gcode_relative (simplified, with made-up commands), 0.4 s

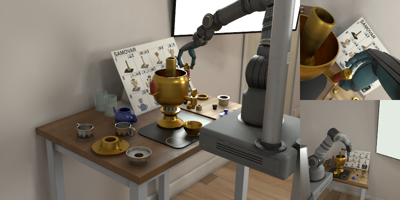R 497 -155 236, -1 0 -100, 99 12 -1, 34, tips 13 16 104, 20 62 105, 5 63 105. Base. Camera -581 1220 730, 64 -68 -35, -73 -68 -1

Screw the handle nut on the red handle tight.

G91 G1 X0.3 Y-1.2 Z1.3 A-0.1 B-0.4 C41.9 S33.4
